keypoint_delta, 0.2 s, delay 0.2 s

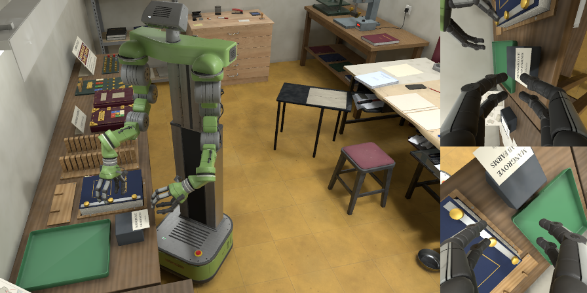R -488 1075 1130, -6 94 -33, -40 -32 -86, 89, tips 18 -53 146, 18 52 147, -18 50 147, -18 -52 147. L -279 1071 1063, -84 51 -20, 50 86 12, 20, tips 18 18 147, 18 -18 146, -18 -18 146, -18 18 147. Base. Camera 1208, -1 58 81, 100 1 0

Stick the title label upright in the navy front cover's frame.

R524501475490493433552450453t500505500i500496500m500498500r500504500 L495542505491487495498493496t500500500i500501501m500501501r500500500
